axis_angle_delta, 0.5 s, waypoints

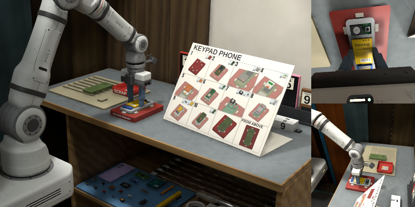R 538 -31 48, 0 0 -100, 0 -100 0, 43. Camera -701 -1145 665, 72 59 -35, 64 -77 1

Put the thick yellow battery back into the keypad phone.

position: -0.1 0.1 -0.3; rotation: 0.79 -0.12 -0.60 0.1; gripper: 3.5
